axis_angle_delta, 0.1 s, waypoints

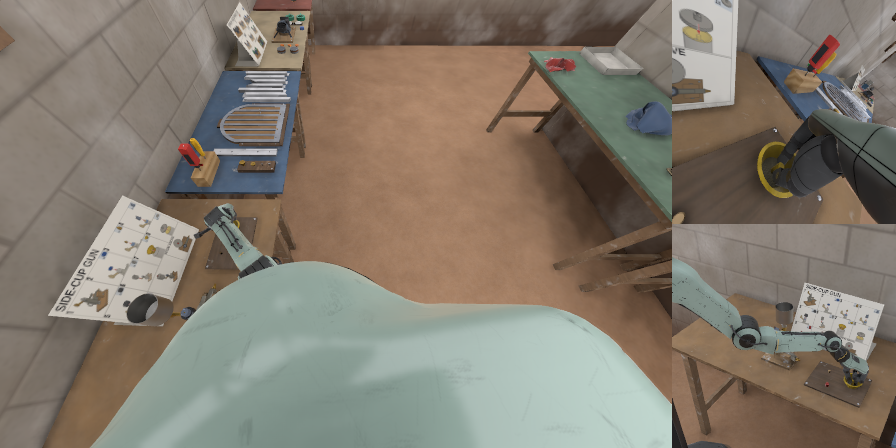R 735 248 42, 0 0 -100, 99 12 0, 0, tips 19 43 148, 22 69 150, 8 53 79, -13 49 71. Base. Camera 92 -24 942, 46 -18 -87, -36 -93 0

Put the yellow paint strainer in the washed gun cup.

position: -0.2 0.1 1.9; gripper: 0.1; thumb: 0.1 1.2 -0.4; index: 0.1 -1.1 -0.4; middle: 0.0 0.1 -0.3; ring: 0.0 0.1 -0.3
base: 0.0 0.0 0.0
